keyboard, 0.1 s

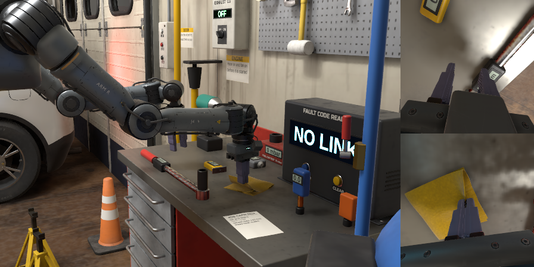R 136 453 1339, 3 100 1, -81 3 -58, 2. L -82 405 1583, 7 99 7, -69 10 -72, 42. Base. Camera 493, 0 22 98, 100 0 0

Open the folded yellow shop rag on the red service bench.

R> a1 f5 s1 k1 q3 z2
